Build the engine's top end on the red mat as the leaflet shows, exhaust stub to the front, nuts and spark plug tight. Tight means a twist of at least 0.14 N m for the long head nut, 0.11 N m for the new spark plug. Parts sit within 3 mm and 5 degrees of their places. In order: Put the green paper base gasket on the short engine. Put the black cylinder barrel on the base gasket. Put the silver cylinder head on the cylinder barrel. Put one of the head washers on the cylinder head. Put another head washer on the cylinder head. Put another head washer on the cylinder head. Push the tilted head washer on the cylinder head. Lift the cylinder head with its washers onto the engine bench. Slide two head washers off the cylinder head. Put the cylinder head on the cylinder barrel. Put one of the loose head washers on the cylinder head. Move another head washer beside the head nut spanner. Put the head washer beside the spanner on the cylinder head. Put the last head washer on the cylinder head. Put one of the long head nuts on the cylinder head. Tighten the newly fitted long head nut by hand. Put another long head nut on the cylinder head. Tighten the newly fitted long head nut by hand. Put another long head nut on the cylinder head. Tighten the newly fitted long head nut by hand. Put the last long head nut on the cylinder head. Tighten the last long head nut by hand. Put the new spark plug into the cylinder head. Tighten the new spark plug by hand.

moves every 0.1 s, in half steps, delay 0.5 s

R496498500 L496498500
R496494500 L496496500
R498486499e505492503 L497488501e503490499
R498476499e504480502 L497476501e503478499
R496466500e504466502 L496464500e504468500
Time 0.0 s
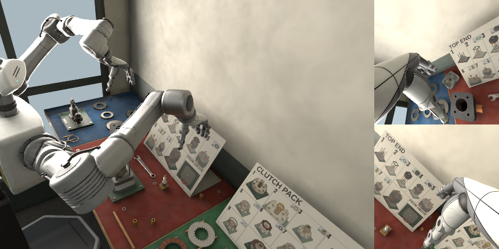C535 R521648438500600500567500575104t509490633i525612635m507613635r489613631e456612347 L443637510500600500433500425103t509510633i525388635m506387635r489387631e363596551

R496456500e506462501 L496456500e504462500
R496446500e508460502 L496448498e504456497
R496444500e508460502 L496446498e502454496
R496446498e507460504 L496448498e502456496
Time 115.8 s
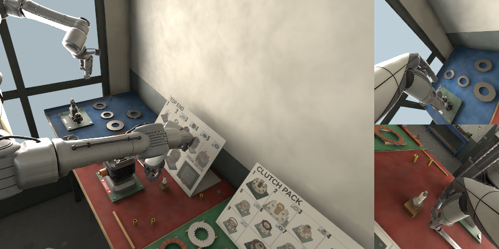C535 R490719451499600498438498422000t518541623i519563624m507548573r489544564e487627404 L398646542500600499511499401013t516470622i518428624m507453580r489456571e318567523

R485408494500482500500e509426500
R485408494499482502500e503426504
R485408494499482502500i501495498
R483410493499482502500t501505498
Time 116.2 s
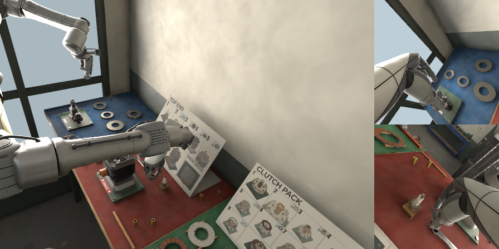C535 R489715451499600498440498420000t518541623i519563624m507548573r489544564e488623403 L398646542500600499511499401013t516470622i518428624m507453580r489456571e318567523

R479410493497478501500i501494498m500500499r500501499
R474418493497474501500t501506497i500494497m500500498
R463442492499470502500t501506498r500501498
R454468489499468502500m500500498
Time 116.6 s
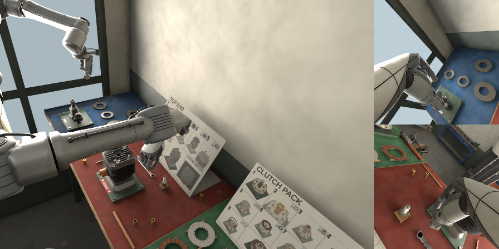C535 R487698450499600499450498413000t518541623i519563624m507548573r489544564e491607402 L398646542500600499511499401013t516470622i518428624m507453580r489456571e317567523

R450486488500464500500
R449494489500464500500
R453498491500464500500
R458498489498464499500
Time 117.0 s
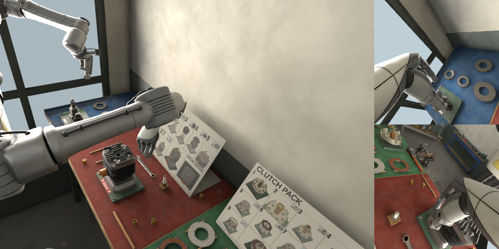C535 R482678449499600498467498406000t518541623i519563624m507548571r489545564e490590401 L398646542500600499511499401013t516470622i518428624m507453580r489456571e317568523

R464498490498464499500
R468500492499466502500
R474506493499470502500
R479512493500474500500
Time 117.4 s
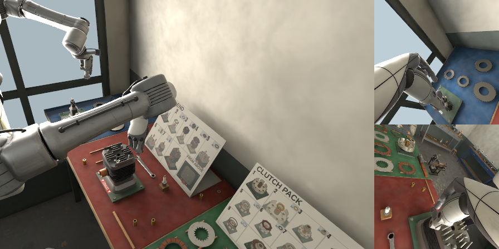C535 R471676448500600498492498400000t518541623i519563624m507548570r489546562e487585404 L398646542500600499511499401013t516470622i518428624m507453580r489456571e318568523

R487516495500482500500t501505498
R493514496t501504498i501496498m500500501r500500501
R497508496500498500500m500500502
Rr500499502
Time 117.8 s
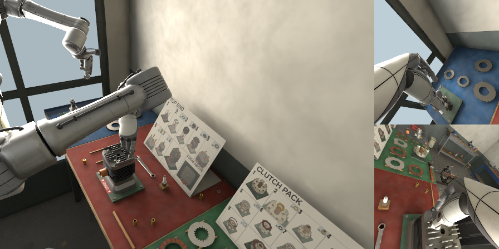C535 R464676447500600498518498402000t518541623i519563624m507548570r489546562e483583407 L398646542500600499511499401013t516470622i518428624m507453580r489456571e318568523

Rm500500502
hold
hold
R499502497
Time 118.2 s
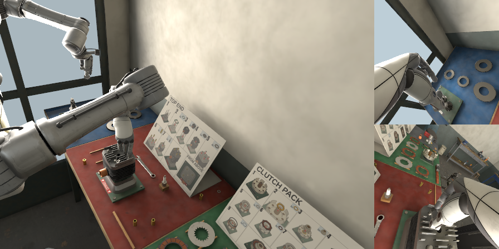C535 R462679446500600497528497404000t518540623i519563624m507548570r489546563e482584409 L398646542500600499511499401013t516470622i518428624m507453580r489456571e318568523

R499504497
R499506497e497504505
R501506498e497504505
R499508497e496506507
R499508497
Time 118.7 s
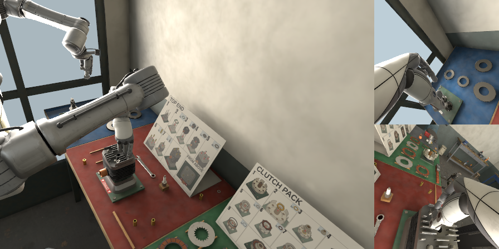C535 R462679446501600498528497404000t518541622i519563624m507548573r489545564e482584409 L398646542500600499511499401013t516470622i518428624m507453580r489456571e318568523

hold
hold
hold
hold
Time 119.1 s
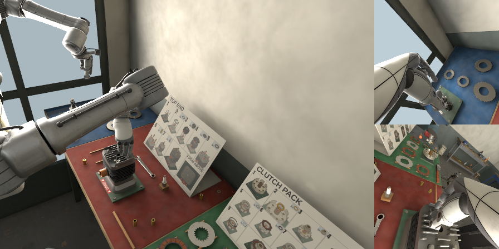C535 R462681446501600497528497404000t518541622i519563624m507548573r489545564e482585410 L398645542500600499511499401013t516470622i518428624m507453580r489456571e318567523

hold
R501500498
hold
hold
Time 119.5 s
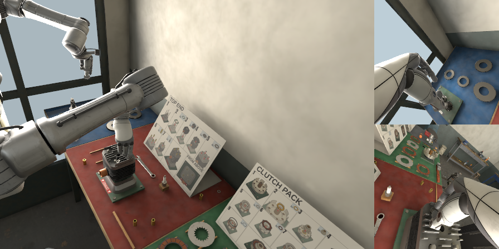C535 R462682446501600497528497404000t518541622i519564624m507548573r489545564e482585410 L398646542500600499511499401013t516470622i518428624m507453580r489456571e318567523

hold
Lt500501501i500499502
Lt498507507i498490508
Lt495521512i498475512
Lt494533510i499470509
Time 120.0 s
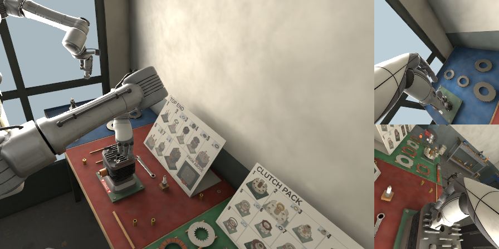C535 R462682447501600497528497404000t518541622i519564624m507548573r489545564e482585410 L398646542500600499511499401013t516470622i518428624m507453580r489456571e318567523

Lt495531503i501475502
Lt497519499i501485498
Lt499509498
hold
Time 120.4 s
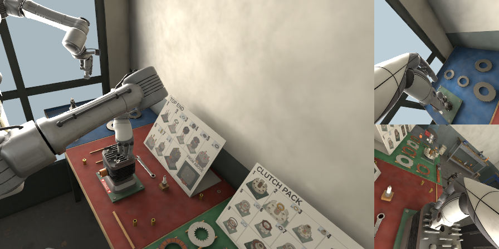C535 R462682447501600497528497404000t518541622i519564624m507548573r489545564e482585410 L398646542500600499511499401020t515474627i516421630m507453580r489456571e318567523

hold
Rt500502500i500497499 Lt501496500i500506501
Rt500501500i500499500 Lt501493501i500510501
Rt500499500i500501500 Lt502490500i500511500
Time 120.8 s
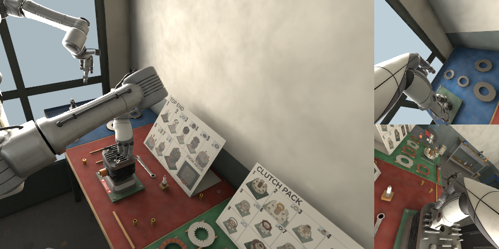C535 R462682447501600497528497404000t518541622i519564624m507548573r489545564e482585410 L398646542500600499511499401070t509508634i516390635m507453580r489456571e318567523

Lt502490500i500510500
Rt500498500i500502500 Lt502490500i500510500
Rt499495500i499503500m500500502r500499502 Lt502490500i500510500
Rt499492500i499506500m500499505r500499504 Lt502489500i500505500
Rt498491500i499506499m500500502r500499505 Lt501495500i500505500
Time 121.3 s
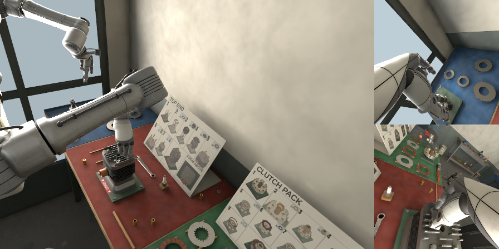C535 R462682447501600498528497404000t518541623i519564624m507548573r489545564e482585410 L398646542500600499511499401063t510504634i516397636m507453580r489456571e318567523

Rt499492500m500500502r500500504 Lt501496500i500504500
Rt499493500m500500502r500500503 Lt500499500i500502500
Rm500500504 Lt500494500i500506500m500500498r500500498
Rt499496501 Lt500499500i500501500m500500501r500501500
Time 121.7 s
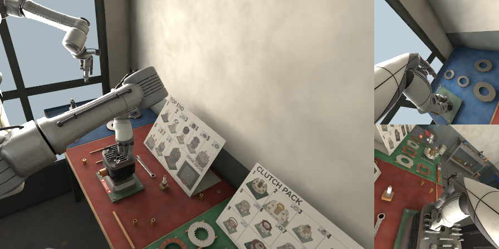C535 R462682447501600497528497404003t518538622i518567624m507548574r489544566e482585410 L398646542500600499511499401044t512491634i516409635m507453580r489456571e318567523

Rt500501501i500499500 Lt500501500i500502500m500500501r500500501
Rt500505500i501495499m500500497r500500497 Lt500501500i500498500r500500501
R500492496
R500478496500504500500t500500501i500501501m500500501r500500501
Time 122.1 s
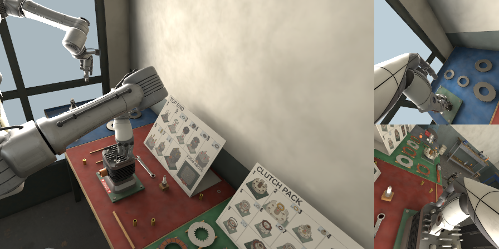C535 R462682447501600498528498404013t516530621i518572623m507547578r489544571e482585410 L398646542500600499511499401037t513486634i516413635m507453580r489456571e318567523

R501468489498520499500i499503501
R501466480494546499500
R500472473491566500500
R503484472491574500500
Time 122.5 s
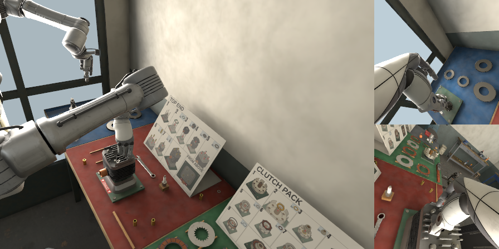C535 R462681447501600498528498404008t517533622i518568623m507547577r489544569e482585410 L398646542500600499511499401035t513485634i516414635m507453580r489457571e318567523

R504494471492578503500 L507502486500506500500
R504496471492578503500 L518508465500516500500
R503496468493578505500e542516441 L533516436502530501500
R503494468492576507500 L548524412502544501500
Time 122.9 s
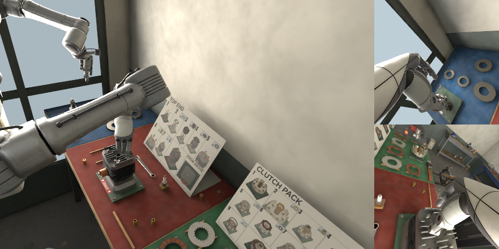C535 R462675444500600494500494400012t516531623i518571624m507547580r489544571e485584406 L397646542500600499511499401035t513485634i516414635m507453580r489457571e318567523

R503494468494576508500 L558530397500552500500
R503494468495576509500 L562530390498556499500e572488508
R503496468495578509500 L562532390498556499500e582488507
R504496466497578510500 L560532389498556499500e589492506
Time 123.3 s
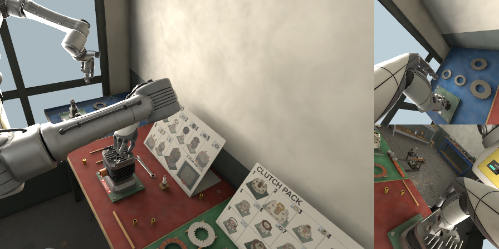C535 R462674438494599490448488415012t516531623i518571624m507547580r489544571e493587395 L401648536500600500500500400035t513485634i516414635m507453580r489457571e321567524

R504496466499578511500 L560532389498556499500e597498503
R502494465500578509500 L560530389498556499500e602502499
R502494465502578510500 L562528390498556499500e605506494
R501494467503578511500 L562524390499556497500e603506488
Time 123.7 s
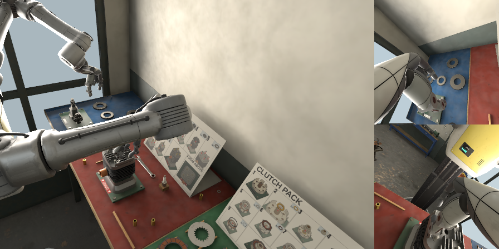C535 R463673433484598491412482455012t516531623i518571624m507547580r489544571e502589378 L414654514499600500463500407035t513485634i516414635m507453580r489457571e335564526

R501494469503576511500 L562522390499556497500e604508482
R499496472504576509500 L560522389498556499500e601512478
R497498480505574507500 L562520390498556499500e600514473
R498498487506568505500 L562520390498556499500e595516469
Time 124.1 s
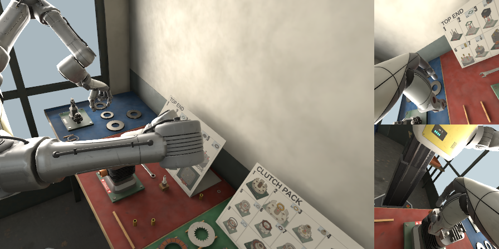C535 R463672427476597501403476508012t516531623i518571624m507547580r489544571e508590353 L427661492499600500429499429035t513485634i516414635m507453580r489457571e356564525

R497498492506554505500 L556522401496552498500e585520467
R496498495505540503500 L548528417496546498500e572524470
R496500500504524502500 L536528440497534496500
R495500502503510499500 L522526462499522497500
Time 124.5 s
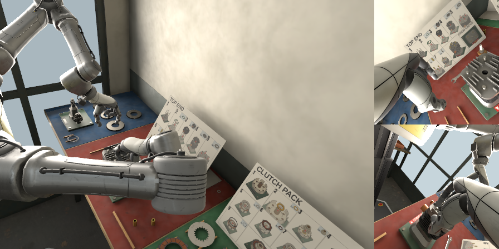C535 R463671422475595517422470556012t516531623i518571624m507547580r489544571e507592327 L439666469499600501407499462035t513485634i516414635m507453580r489457571e378565520

L512516481499512497500
L502508492
hold
hold
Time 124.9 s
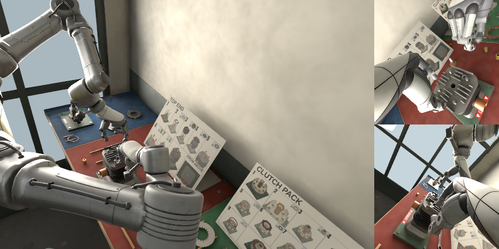C535 R464671421479594526443466575012t516531623i518571624m507547580r489544571e504595315 L450671451499600500400499494035t513485634i516414635m507453580r489457571e394569513

R498498499
Rt500497500i500503500 L497500501
Rt499493500i499506500 L497506501
Rt499490500i499509500 L497514501
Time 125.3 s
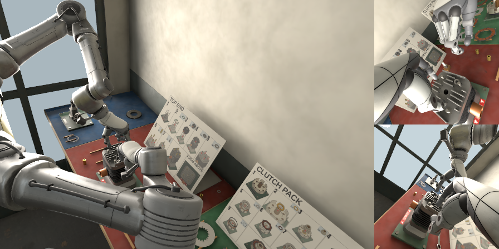C535 R464671422480594527444466576012t516531623i518571624m507547580r489544571e504595315 L452674449499600500400499499035t513485634i516414635m507453580r489457571e397571512

Rt498489501i499510501 L497520501
Rt498489505i499511505 L498522499
Rt498489508i500511508 L496522498
Rt497488509i500510509 L496518498
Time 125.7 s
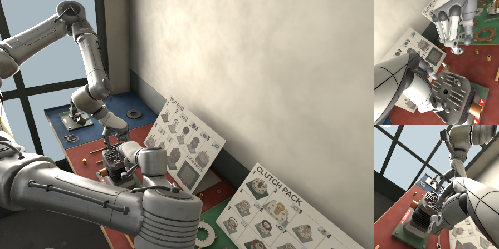C535 R464671422480594527444466576016t516528623i517574624m507547580r489544571e504595315 L452674449500600500400500499035t513485634i516414635m507453580r489457571e397572513

Rt497488506i500510506 L496512500
Rt498491503i500510503 L497508501
Rt499492501i500510501
Rt498492500i500510500
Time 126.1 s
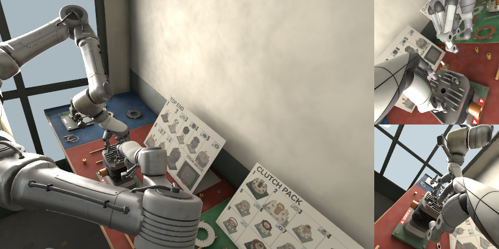C535 R464671422480594527444466576034t514516626i516586627m507547580r489544571e504595315 L452679449500600500400500499035t513485634i516414635m507453580r489457571e399575513

Rt498489499i500510499
hold
Rt499495499
hold
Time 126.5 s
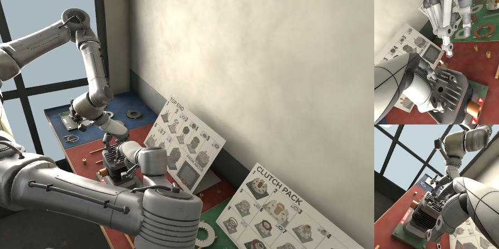C535 R464671422480594527444466575057t511502634i516602635m507547580r489544571e504595315 L452681448500600500400500499034t513484634i516414635m507453580r489457571e400578513

R494498503t500499500
hold
R494498503 Lt500501501
hold
hold
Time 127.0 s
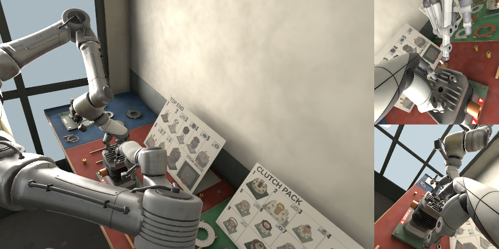C535 R464671422480594527444466575073t509490633i516612634m507547580r489544571e504595315 L452681448500600500400500499034t513484634i516414635m507453580r489457571e400578513

Lt500501500i500501500
Lt501497500i500504500
Lt501496499i500505500
Li500505500
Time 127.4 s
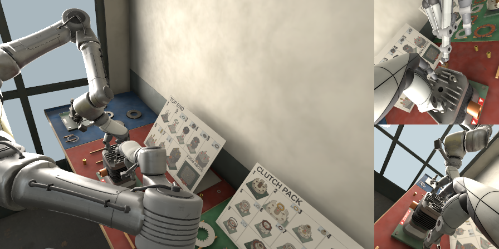C535 R463671422480594527444466575074t509490633i516612634m507547580r489544571e504595315 L452681448500600500400500499034t513484635i516414635m507453580r489457571e400578513

Lt500501500i500501500
Lt500494499i500507499m500500499r500500499
Lt501484497i501516497m500500496r500500497
Lt502475494i503524494r500500497
Lt502476495m500500497r500500497
L496496500t502475494i503523494m500500497r500500497
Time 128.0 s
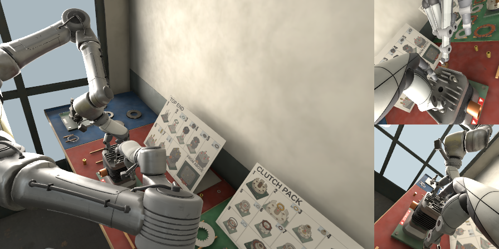C535 R463671422480594527444466575074t509490633i516612634m507547580r489544571e504595315 L452681449500600500400500499030t513481634i516418636m507453580r489457571e400578513

L496494500t502476495m500500497r500500497
L497490501t502476494i502523494m500500497r500500497
L497486501t502476494m500500497r500499497
L496484500t502476494m500500497r500499497
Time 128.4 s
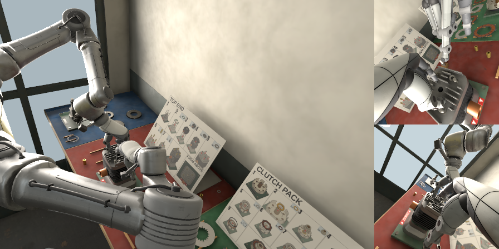C535 R463671422480594527444466575074t509490633i516612634m507547580r489544571e504595315 L452681449500600500400500499026t514479633i517421635m507453577r489457569e400579513

L496484498t501477494m500500497r500499497
L496482498t501477494m500500497
L496484500t501477494m500499497r500499498
Lt501477494
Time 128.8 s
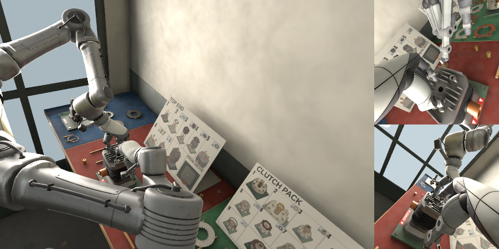C535 R463671422480594527444466575074t509490633i516612634m507547580r489544571e504595315 L452681449500600500400500499025t514478634i517421635m507453573r489457565e399578513

L497494501t501477494r500498499
Lt501477494
Lt501477494
Lt501477494
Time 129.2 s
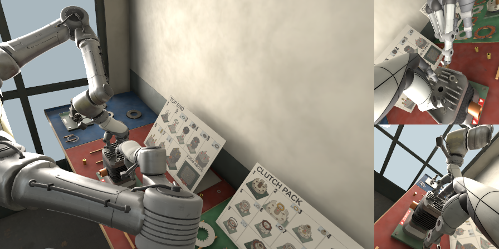C535 R463671422480594527444466575074t509490633i516612634m507547580r489544571e504595315 L452678449500600500400500499025t514478634i517421635m507452569r489455561e399576513

Lt501477494
Lt501477494
L494496499t501477494
Lt501477494
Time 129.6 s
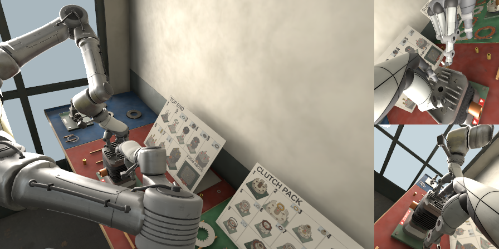C535 R463671422480594527444466575074t509490633i516612634m507547580r489544571e504595315 L452678449500600500400500499025t514478634i517421635m507452568r489453560e398575513

Lt501477494
Lt501477494
Lt501477494
R496500500 Lt501477494
R495506506 Lt501477494
R492514511 Lt501477495
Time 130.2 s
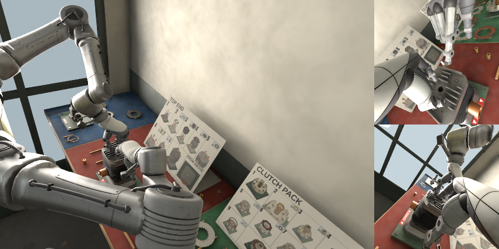C535 R463671422480594527444466575074t509490633i516612634m507547580r489544571e504595315 L451678449500600500400500499025t514478634i517421635m507452568r489453560e398575513

R491524518500502500500 Lt501477495
R491528518 Lt501477494
R493528514 Lt501477494
R495522509 L496494498t501477494
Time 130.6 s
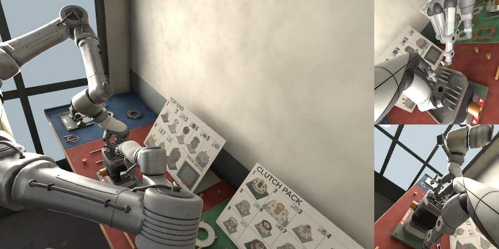C535 R463672422480594527444466575074t509490633i516612634m507547580r489544571e504596316 L451678449500600500400500499025t514478634i517421635m507452568r489453560e398575513

R495520504 L496494498t501477494
R496516503 Lt501477494
R497512501 Lt501477494
R497508501 Lt501477494
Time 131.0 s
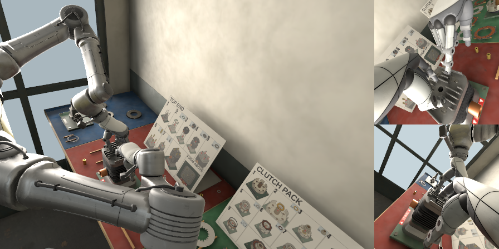C535 R462677426480594527444466576074t509490633i516612634m507547580r489544571e506600319 L451678449500600500400500499025t514478634i517421635m507452568r489453560e398575513

Lt501477494
Lt501477494
Lt501477494
Lt501477494
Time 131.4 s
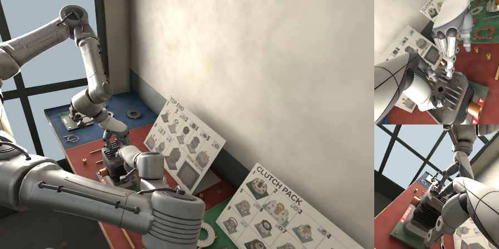C535 R462681427480594527445466576074t509490633i516612634m507547580r489544571e506604321 L451678448500600500400500499025t514478634i517421635m507452568r489453560e399575513

Lt501477494
R496500500 Lt501477494
R496502500 Lt501477494
R497504501 Lt501477494
R498506499 Lt501477494
Lt501477494
R496502500 Lt501477494
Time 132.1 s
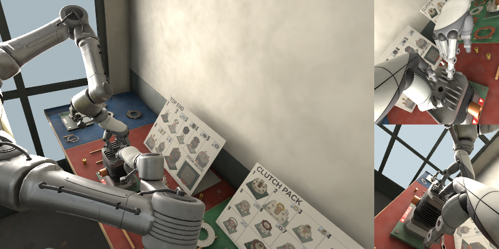C535 R462682427480594527445466576074t509490633i516612634m507547580r489544571e506605321 L451678448500600500400500499025t514478634i517421635m507452568r489453560e399575513

Lt501477494i503524494
Lt501477494
Lt500477494
Lt500477495
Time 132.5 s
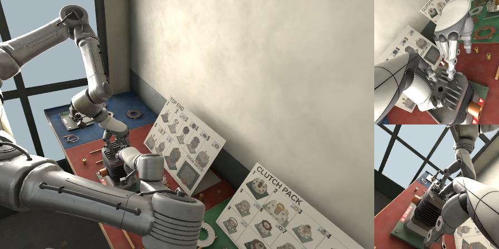C535 R462683427480594527445466576074t509490633i516612634m507547580r489544571e506606321 L451678449500600500400500499025t514478634i517421635m507452568r489453560e399575513

Lt500477495
R498500499 Lt500477495
Lt501477494
Lt501477494
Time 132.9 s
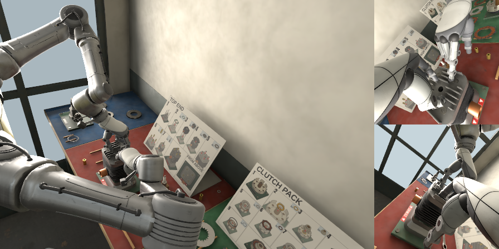C535 R462684427480594527445466576074t509490633i516612634m507547580r489544571e506606321 L451678449500600500400500499025t514478634i517421635m507452568r489453560e399575513

Lt501477494
Lt501477494
Lt501477494
Ri500499500 Lt501477495
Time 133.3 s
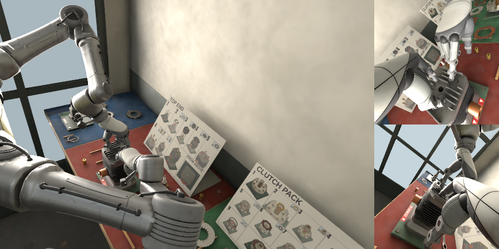C535 R462684427480594527444466576074t509490633i516613634m507547580r489544571e506606321 L451678449500600500400500499025t514478634i517421635m507452568r489453560e399575513

Lt501477495
R496500500 Lt501477495
Lt501477494
Lt501477494
Lt501477494
Lt501477494
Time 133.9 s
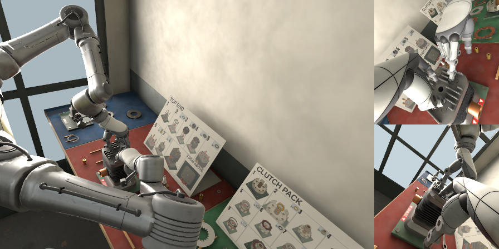C535 R462684427480594527444466576074t509490633i517612634m507547580r489544571e506606321 L451678449500600500400500499025t514478634i517421635m507452568r489453560e399575513

Lt501477494
Lt501477494
R497500501 Lt501477494
Ri499499500 Lt501477494
